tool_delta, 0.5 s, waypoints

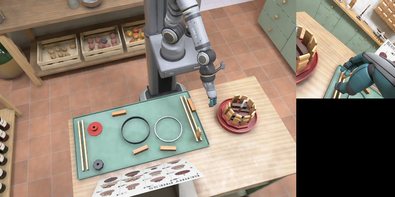R 243 954 560, 7 100 1, 9 0 -100, 26, tips 12 20 104, 20 59 106, 5 58 105. Base. Camera 1128, -5 85 52, 100 5 0

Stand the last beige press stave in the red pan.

R466551511493505573499t500500500i500500500m500500500 B500500500
